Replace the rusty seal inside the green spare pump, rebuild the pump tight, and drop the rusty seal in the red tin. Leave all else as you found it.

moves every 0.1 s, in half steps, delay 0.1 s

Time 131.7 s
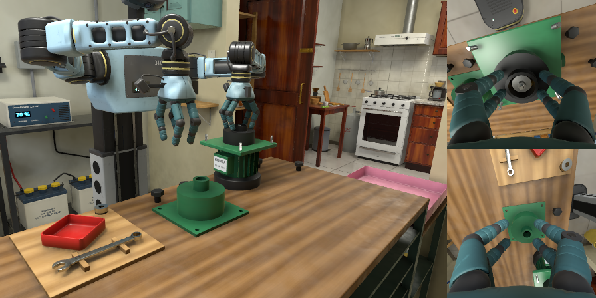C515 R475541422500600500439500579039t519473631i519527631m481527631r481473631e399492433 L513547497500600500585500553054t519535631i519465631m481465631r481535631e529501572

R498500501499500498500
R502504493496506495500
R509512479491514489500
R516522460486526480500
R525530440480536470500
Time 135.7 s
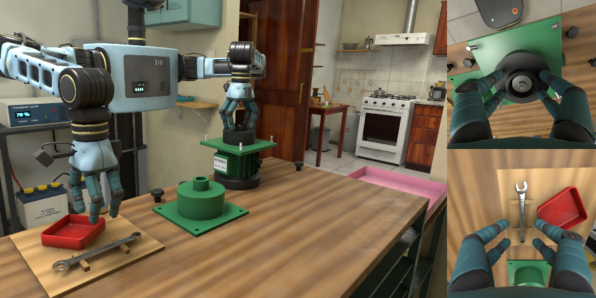C515 R443568383500600500429500570038t519473631i519527631m481527631r481473631e383500431 L513547497500600500585500553054t519535631i519465631m481465631r481535631e529502572

R501496507
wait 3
Rt500499501i500501501m500502501r500499500
Rt500490503i500510503m500510503r500490502
Rt500476503i500524503m500524503r500476503
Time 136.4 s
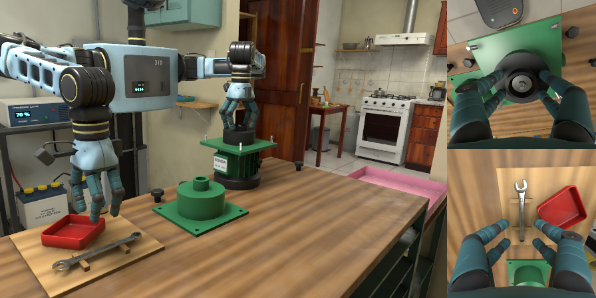C515 R443567384500600500429500570039t519473631i519527631m481527631r481473631e383500431 L513547497500600500585500553054t519535631i519465631m481465631r481535631e529502572

Rt500470500i500533500m500533500r500466500
Rt500471498i500531498m500531498r500469498
Rt500482497i500520497
hold
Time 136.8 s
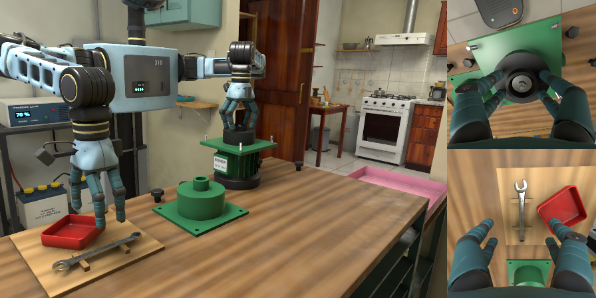C515 R443567384500600500429500570097t519443633i519556634m481556634r481444633e383500431 L513547497500600500585500553054t519535631i519465631m481465631r481535631e529502572

hold
hold
R498522501t500510500i500490500m500490500r500510500 Lt500495500i500505500m500505500r500495500
R497546500t500512500i500489500m500488500r500512500
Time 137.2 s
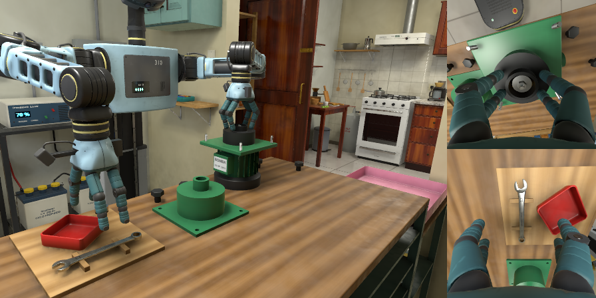C515 R443567384500600500429500570112t519435631i519565632m481566632r481434631e383500431 L513547497500600500585500553054t519535631i519465631m481465631r481535631e529502572

R496566498t500511499i500490499m500490499 Lt500495500i500505500m500505500r500495500
R495568497t500510499i500491499m500491499r500509499 L500498503t500495500i500505500m500505500r500495500
R494550500t500511498i500490499m500491499r500510499 Lt500496500i500505500m500505500r500495500
R497528503t500513492i500489497m500489498r500510498 Lt500495500i500505500m500505500r500495500
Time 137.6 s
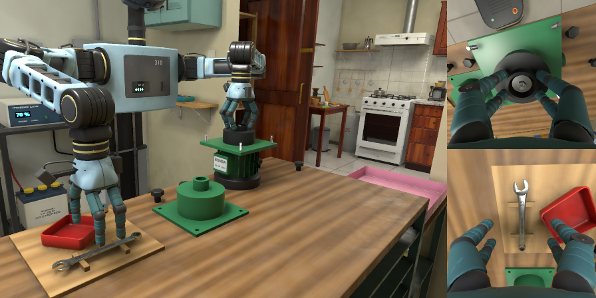C515 R443577383500600500429500570087t519450631i519552631m481553631r481448631e385503431 L513547497500600500585500553042t519529631i519470631m481471631r481530631e529502572

Rt500515486i500488491m500489493r500511492 Lt500496500i500505500m500505500r500495500
Rt500516483i500485485m500487486r500514485 Lt500501500i500505500m500501500r500500499
Rt500512487i500484484m500484483r500516483 Lt500497499i500506498m500507498r500494498
Rt500509491i500487487m500487486r500513486 L500496503t500491498i500515496m500516496r500484496
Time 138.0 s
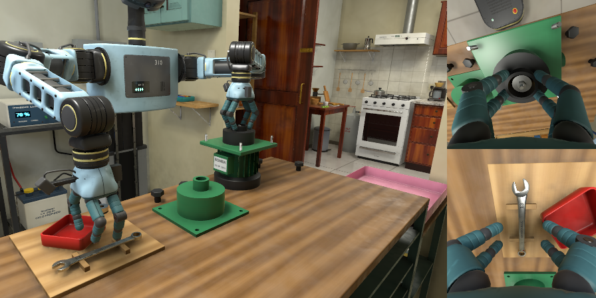C515 R443579383500600500429500570052t518469616i519537622m481538623r481463623e385505431 L513547497500600500585500553037t519527631i519474631m481472632r481528631e529501572

Rt500509495i500491490m500490489r500510490 L500474503t500484495i500522492m500525491r500474492
Rt500509498i500492494m500491494r500509494 L501444504t500484495i500523492m500525491r500474491
Rt500503499i500492496m500492496r500508496 L502398506
Rt500501499i500500499m500499499r500500499 L508362509i500523491e486416496
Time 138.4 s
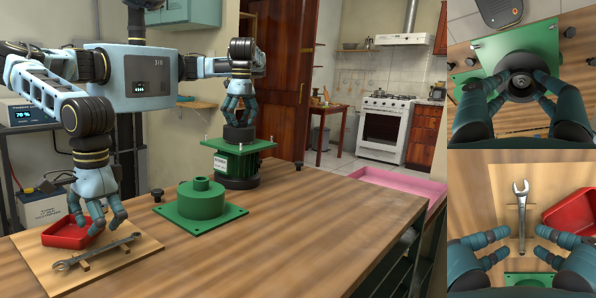C515 R443580383500600500429500570029t519480609i519524610m481525611r481476610e385505431 L514542497500600500585500553033t519525630i519475631m481474631r481526631e529500572

Rt500505498i500495497m500495497r500504497 L519338516t499486496e480390507
Rt500502499i500497498m500497498r500503498 L535340526e474380519
Rt500504498i500492496m500491496r500509496 L567386545e486418539
R500498503t500506497i500489494m500488494r500512494 L597448562
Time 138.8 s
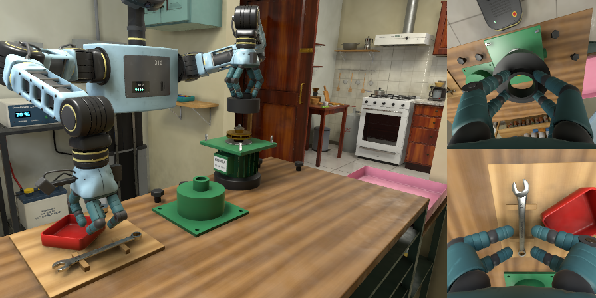C515 R443579383500600500429500570021t519482608i519520608m481520608r481480608e385505431 L517519499500600500585500552033t519525630i519475631m481474631r481526631e526486573

Rt500501500i500499500m500499500r500501500 L615522570
Rt500497502i500503503m500503503r500497503 L618576571
L608614566
Ri500503503 L599634561
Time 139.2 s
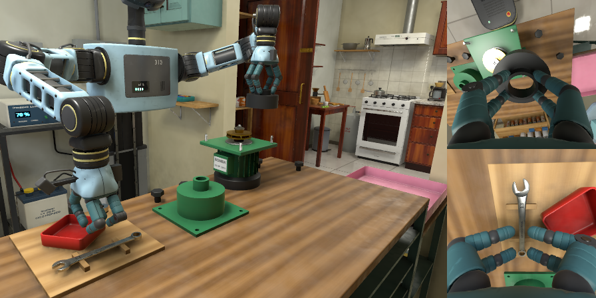C515 R443579383500600500429500570017t519483608i519517607m481517608r481483607e385505431 L534521509499600500585501553033t519525630i519475631m481474631r481526631e527484582

L586646555
L575654549
L559662539
L543668529
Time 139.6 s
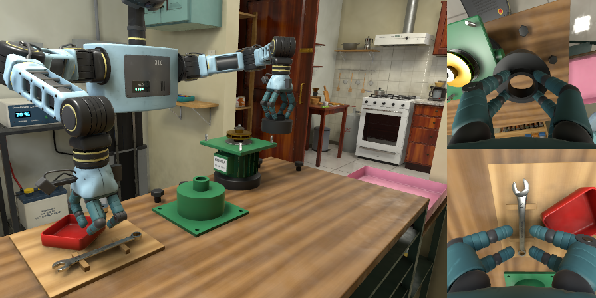C515 R443579383500600500429500570021t519481609i519519609m481518609r481482609e385505431 L548544517499600500585501553033t519525630i519475631m481474631r481526631e530494591

L524672519
L509668511
L500642506
L497608503
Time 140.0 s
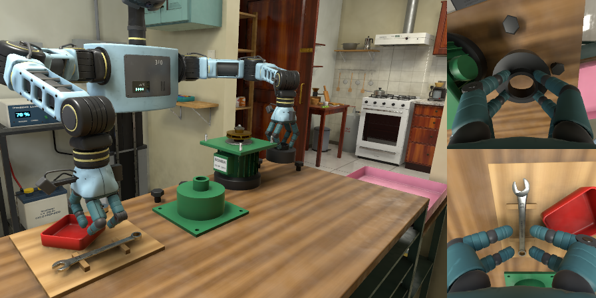C515 R443579383500600500429500570021t519481609i519519609m481518609r481482609e385505431 L553570520499600500585500553033t519525630i519475631m481474631r481526631e531504593

L496564501
L496532501
hold
hold
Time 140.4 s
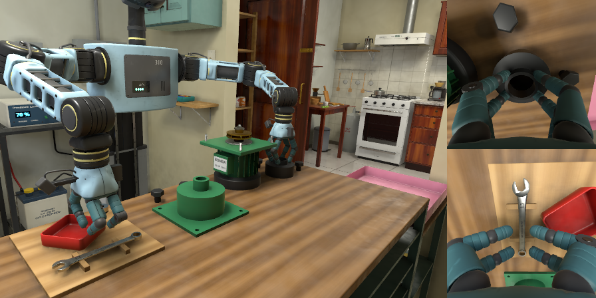C515 R443579383500600500429500570021t519481609i519519609m481518609r481482609e385505431 L552581520500600500585500553033t519525630i519475631m481474631r481526631e531509592

hold
hold
hold
L500500500
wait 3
R498514501 Lt500489497i500518494m500519494r500481494
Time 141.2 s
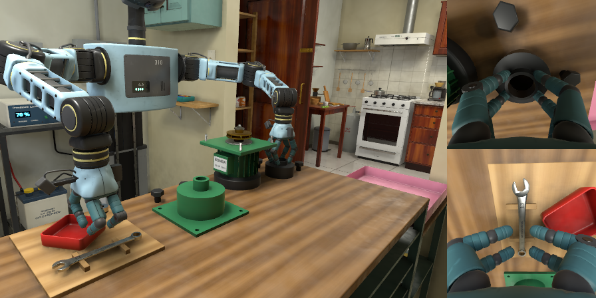C515 R443579383500600500429500570021t519481609i519519609m481518609r481482609e385505431 L552581520500600500585500553033t519525630i519475631m481474631r481526631e531509592

R500528500500498500500 Lt500496500i500506499m500507499r500494499
R500544500501496502500 Lt500501500i500499500m500499500r500501500
R500552500 L500496503t500503500i500497500m500497500r500503500
R500552500 L500476503t500505500i500495500m500495500r500505500
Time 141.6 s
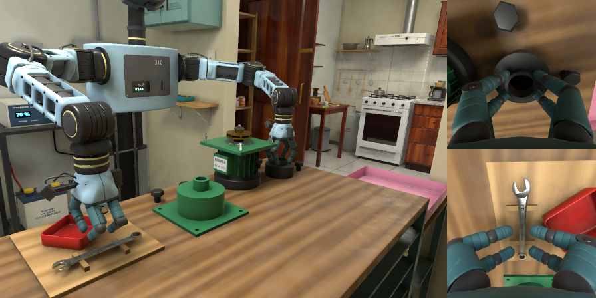C515 R443583383500600500428500570021t519481609i519519609m481518609r481482609e386506431 L552581520500600500585500553035t519526631i519474631m481473631r481527631e531509592

R500546500 L500452503500504500500t500510500i500490500m500490500r500509500
R505534496497500500500 L498428510500534500500i500490500
R511524491 L497420518500570500500t499505500i500494500m500494500r500505500
R515518487 L498426528500606500500m500498500
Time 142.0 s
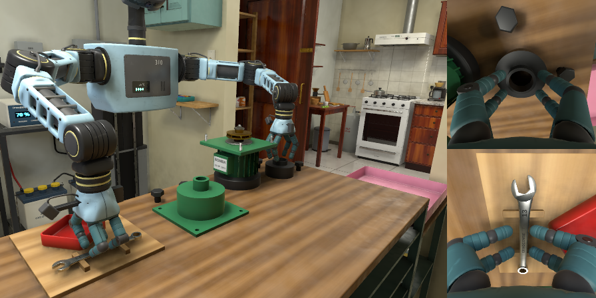C515 R443591382499600501428499569021t519481609i519519609m481519609r481482609e390510431 L552576520500600500587500549052t519535631i519466631m481466631r481534631e531507593

R515516487 L499440535500628500500
R512512490 L499450535500640500500
L499456535500644500500e495480531
L499458533502646499500t500500501
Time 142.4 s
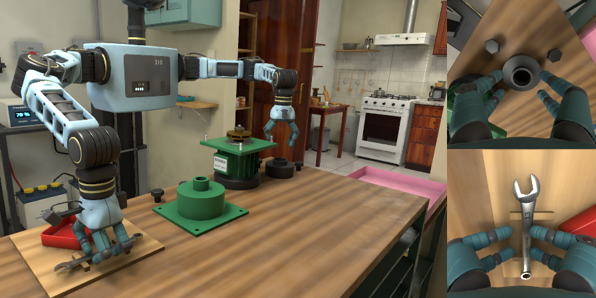C515 R445593380499600500428500569021t519481609i519518608m481518608r481482609e395512432 L552565525500600499600500490056t518536630i519464631m481464631r481536631e530504598

Ri500501502 L499458533502646499500
Ri500501503 L499458533502648499500
Rm500501502 L499456533502648499500
Ri500502503 L499458533502648499500
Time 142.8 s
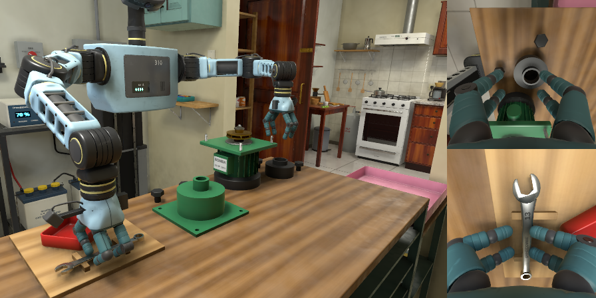C515 R446593380499600500428500569021t519481609i519518607m481518608r481482609e396513432 L552559530500600499564499423056t518536631i519464631m481464631r481536631e529502603

Ri500502503 L499458533503646500500
Ri500502504m500501503 L499458533503646500500
L499458533501646502500e491488529
L499456533500646500500
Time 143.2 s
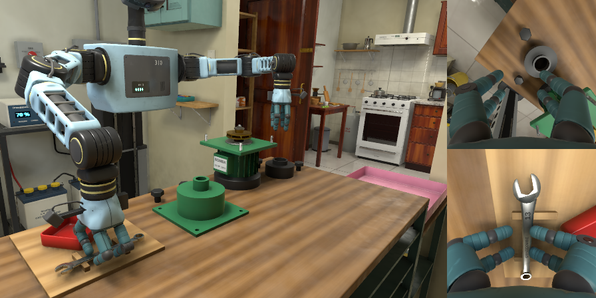C515 R446593380499600500428500569021t519481609i519518607m481518608r481482609e396513432 L552552536500600500490500401056t518536631i519464631m481464631r481536631e528501608

Ri500502504m500501503 L497456534500646500500
Ri500502504 L499456533500646500500
L499458533502648499500
Ri500502505m500501503 L497458531502648499500
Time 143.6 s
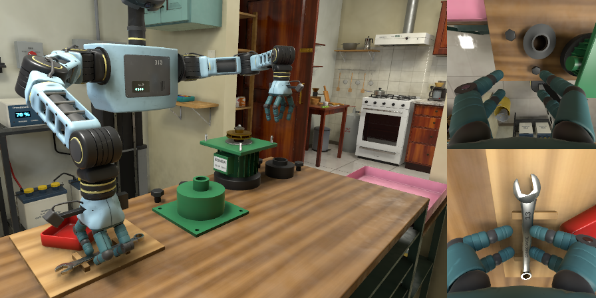C515 R446592380499600500428500569021t519481609i519518608m481518609r481482609e396513432 L552545541500600499422500437056t518536631i519464631m481464631r481536631e527499613

L497458531503648500500
L497458531503644500500e490490522
Ri500503504 L497460531503640500500
Ri500503504 L498466525500618500500
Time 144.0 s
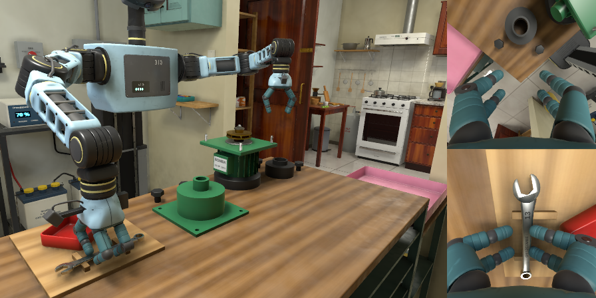C515 R446592380499600500428500569021t519481609i519518609m481518609r481482609e396513432 L552539546500600500401500511056t518536631i519464631m481464631r481536631e525499616

Rm500502502 L498474520500592500500
L498484510501558502500
L498490504
Ri500503504
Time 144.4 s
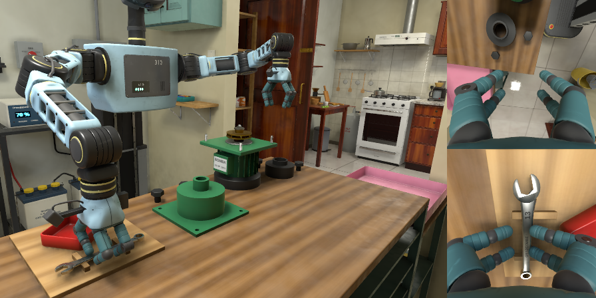C515 R446592380499600500428500569021t519481609i519518609m481518609r481482609e396513432 L552534550500600499422501562056t518536631i519464631m481464631r481536631e524498619

hold
Ri500504504
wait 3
L499500496
L498500494
hold
